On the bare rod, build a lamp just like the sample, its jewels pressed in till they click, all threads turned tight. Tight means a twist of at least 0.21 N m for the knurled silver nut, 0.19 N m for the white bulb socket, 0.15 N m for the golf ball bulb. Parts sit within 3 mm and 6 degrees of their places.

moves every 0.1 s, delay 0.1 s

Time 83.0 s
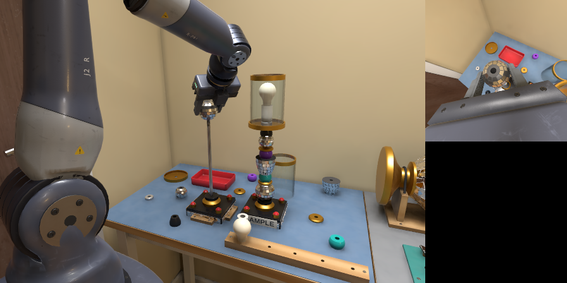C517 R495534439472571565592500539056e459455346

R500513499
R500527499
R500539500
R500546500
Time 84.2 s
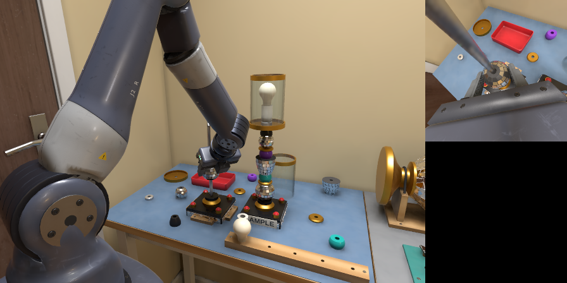C517 R495586440473571565592500539056e483472372

R500523499
R500515499
R500508499
R500502499500500500513
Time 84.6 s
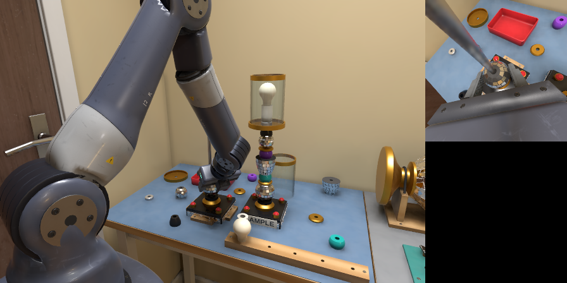C517 R495595440473571565592500539056e487476375

hold
hold
R500499500
hold
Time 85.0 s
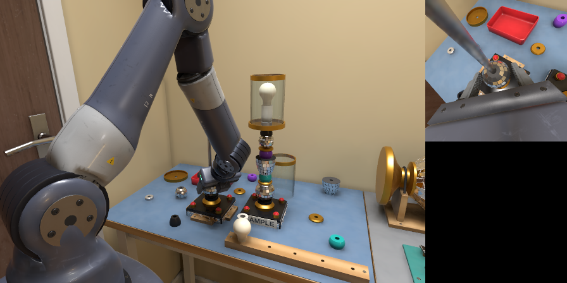C517 R495595440473571565592500539069e487477376

hold
R503492491
R508485481
R514485473501501501500
